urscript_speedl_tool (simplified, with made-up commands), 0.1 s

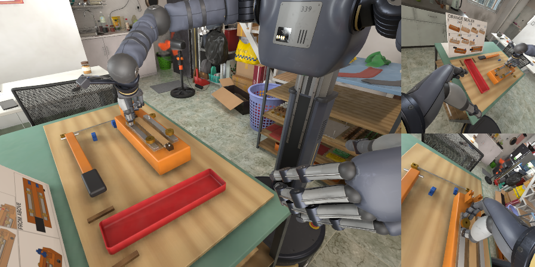R -245 342 630, 0 100 0, -33 0 95, 28, tips 15 25 124, 24 68 125, 6 68 125, -10 40 66, -21 39 59. L 147 186 214, -19 57 80, 92 -18 34, 96, tips 15 12 123, 21 -106 124, 4 -106 125, -13 -107 122, -28 -104 102. Base. Camera 441, -2 54 84, 100 3 0

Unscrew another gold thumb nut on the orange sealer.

right: speedl(in_tool([0.000, 0.000, 0.000, 0.00, 0.00, 0.00]), a=5)
right: rq_move(196)
right: set_thumb([0.001, 0.040, 0.001])
right: set_index([-0.001, -0.048, 0.000])
right: set_middle([0.000, -0.042, 0.000])
right: set_ring([0.000, 0.000, 0.000])
right: set_little([0.000, 0.000, 0.000])
left: speedl(in_tool([0.000, 0.000, 0.000, 0.00, 0.00, 0.00]), a=5)
left: rq_move(0)
left: set_thumb([0.000, 0.000, 0.000])
left: set_index([0.000, 0.000, 0.000])
left: set_middle([0.000, 0.000, 0.000])
left: set_ring([0.000, 0.000, 0.000])
left: set_little([0.000, 0.000, 0.000])
set_base([0.000, 0.000, 0.00])
